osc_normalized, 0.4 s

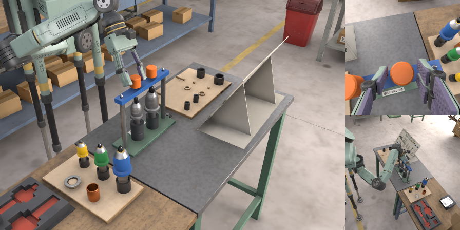R 727 -24 1055, 55 2 -83, 7 -100 2, 48. Base. Camera 1595 -533 1633, -64 49 -59, 60 80 2

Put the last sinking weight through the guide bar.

[-0.151, -0.007, 0.355, -0.001, 0.000, 0.000, -0.34, 0.000, 0.000, 0.000]
